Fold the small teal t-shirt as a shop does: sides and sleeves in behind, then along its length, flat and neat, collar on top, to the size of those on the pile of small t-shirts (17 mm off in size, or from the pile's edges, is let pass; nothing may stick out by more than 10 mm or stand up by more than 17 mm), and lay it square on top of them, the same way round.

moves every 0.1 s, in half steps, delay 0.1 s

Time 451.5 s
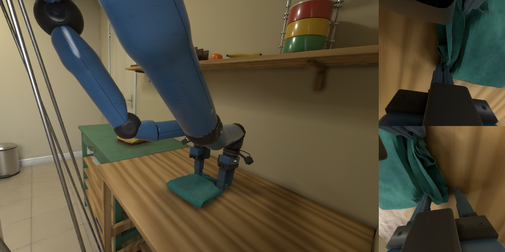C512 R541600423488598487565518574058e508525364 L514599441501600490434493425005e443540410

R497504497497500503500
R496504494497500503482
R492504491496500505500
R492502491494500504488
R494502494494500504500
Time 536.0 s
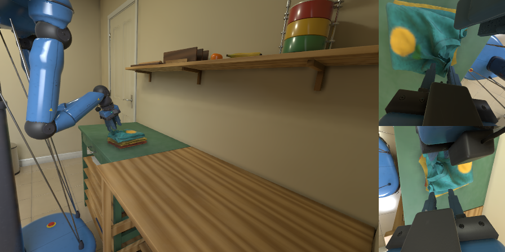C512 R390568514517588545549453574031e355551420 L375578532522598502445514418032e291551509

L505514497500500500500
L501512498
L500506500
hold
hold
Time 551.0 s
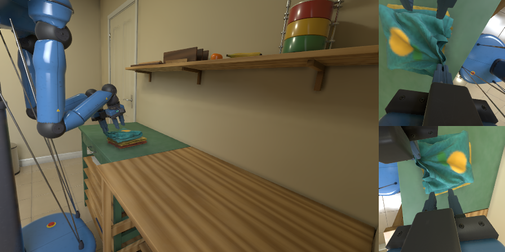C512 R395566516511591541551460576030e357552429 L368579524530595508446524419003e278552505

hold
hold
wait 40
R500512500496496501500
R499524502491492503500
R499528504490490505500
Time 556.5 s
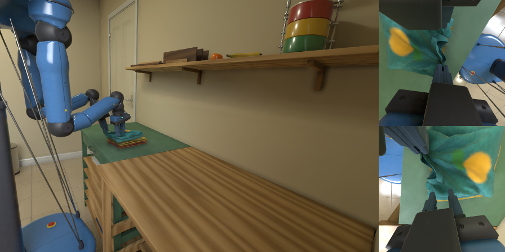C512 R394581517500598520538482591030e362552439 L368579524530595508446524419003e278552505

R499520502489492501500
R500518500491494501500
R498514499494494500500
R500512500
R500510500
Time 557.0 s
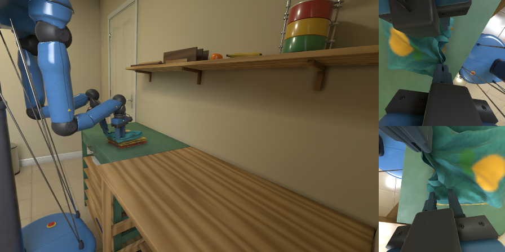C512 R394586518499599512532489594030e363552441 L368579524530595508446524419003e278552505

R500508500
R500508500
R500506500
R498504499
R498504499
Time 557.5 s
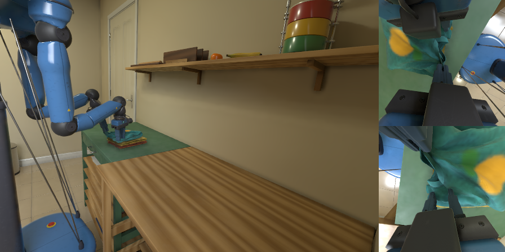C512 R394588518499599512532489594030e363552441 L368579524530595508446524419003e278552505

hold
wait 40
R500502500500500500497
R501502498
R499502497500500500504
R499502497
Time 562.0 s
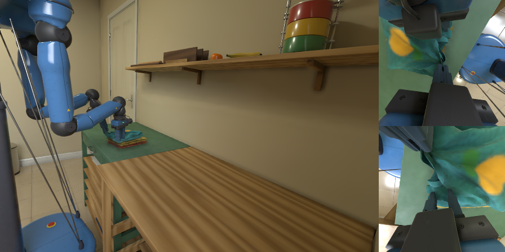C512 R394589517499599512532489594024e363552440 L368579524530595508446524419003e278552505

R499502496500500500497
R499502496
R499502497499500502497
R499502496
R499502496498500499497
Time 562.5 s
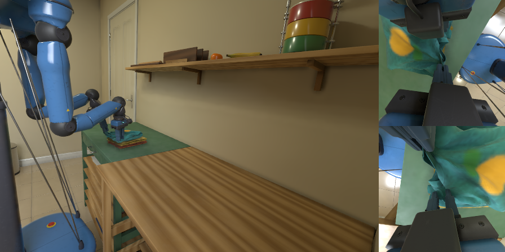C512 R393589517498599512532489594019e362552440 L368579524530595508446524419003e278552505

R497502495
R497502495500500500497
hold
R499502496
hold
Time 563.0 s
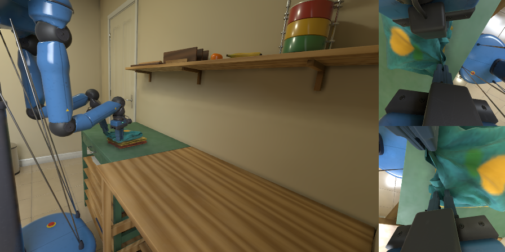C512 R393589516499599512531489594014e362552439 L368579524530595508446524419003e278552505

R499502496
hold
R499502497
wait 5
R499502497500500500496
R499502496500500500494
hold
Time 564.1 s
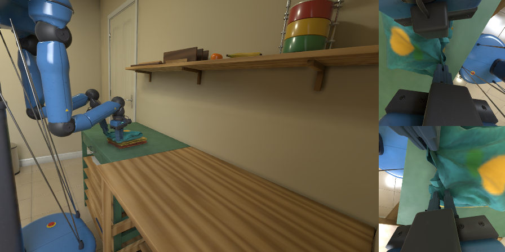C512 R393589516499599512531488594014e362552438 L368579524530595508446524419003e278552505

R497502495
hold
hold
R499504496
R497504495497500501500
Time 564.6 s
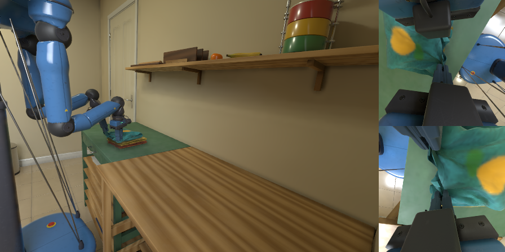C512 R393589515499599513531488594007e362552438 L368579524530595508446524419003e278552505

hold
R499504497
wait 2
R499502497500500500500
R499498496
R499496496503500499500
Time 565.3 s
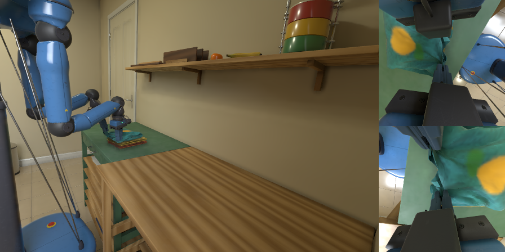C512 R393588515499599512531488594007e361552438 L368579524530595508446524419003e278552505

R499494496504500499500
R501492496504500499500
R501490498503500499495
R501490498503500499500
R501492498504500499500
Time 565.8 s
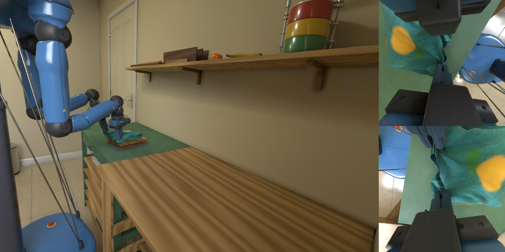C512 R393586514500599516531485594006e361552436 L368579524530595508446524419003e278552505

R501492498504502499500
R501494498503502499500
hold
hold
hold
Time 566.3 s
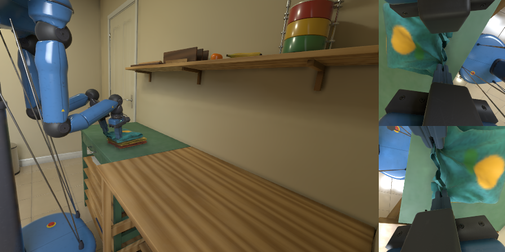C512 R393585514501598518532483593003e360552434 L368579524530595508446524419003e278552505

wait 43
R503498499 L497500501503498499500
R503496497502500501500
R503494497504502499500
R505496497504504499500 L499500502502500501500
R505496497504504499500
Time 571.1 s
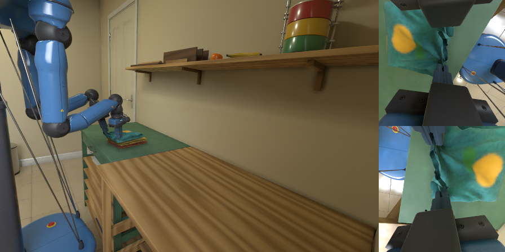C512 R394584513501598520533480592003e359552433 L368579524530595509447525419003e277552505

R505494497506502500500 L497502503502500501500
R505494497506502502500
R505494497506504502500 L497500503502500501500
R505494497504504499500 L497500503504500501500
R505494497504504499500 L497502501
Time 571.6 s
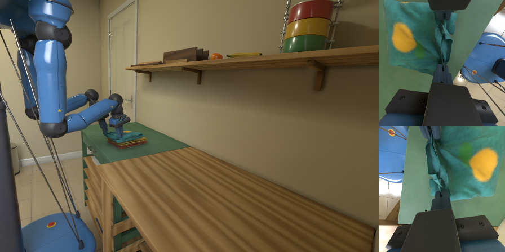C512 R395583512501597525536476590003e358552432 L367580525529595511446526420003e277552505

R505494497506504500500 L497502501503500499500
R505494497
R505496497504502501500 L497500501502500501500
R503496497
R503498499 L499500502
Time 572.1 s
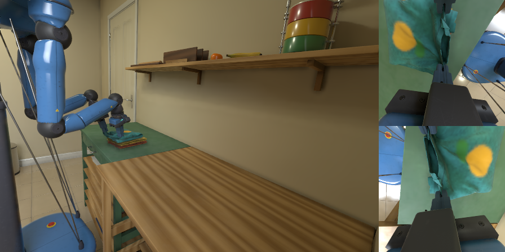C512 R397581512501596529538473588003e357552430 L367580525530595513446528420003e276552505

hold
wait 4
R499498497 L499500497
hold
hold
hold
